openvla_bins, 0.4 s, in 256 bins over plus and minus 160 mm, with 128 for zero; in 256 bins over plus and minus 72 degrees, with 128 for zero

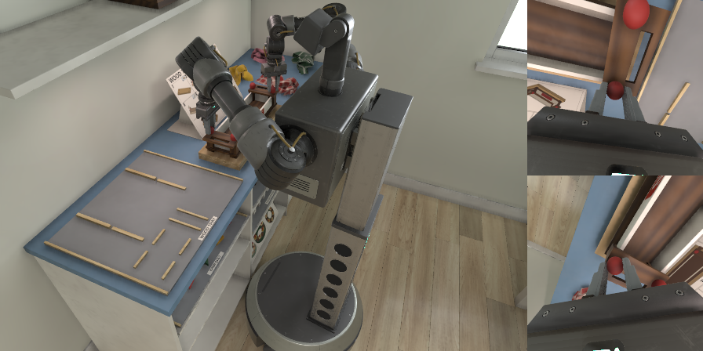R 44 -413 1664, -3 74 67, -94 22 -28, 27. L -213 -187 1406, -3 74 67, -39 61 -69, 28. Base. Camera 948, 3 -74 -67

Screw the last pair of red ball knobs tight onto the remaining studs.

128 128 128 128 128 128 98 128 128 128 129 128 128 100 128 128 128
